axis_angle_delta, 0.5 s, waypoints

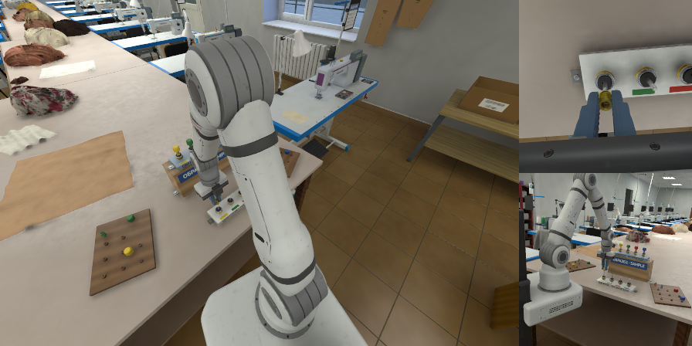R 466 60 104, 0 0 -100, 30 -95 0, 13. Base. Camera -5 113 730, 61 -32 -73, -46 -89 0

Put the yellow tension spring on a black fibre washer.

position: 0.0 0.1 -0.9; rotation: -0.86 -0.50 -0.13 0.1; gripper: 0.7
base: 0.0 0.0 0.0
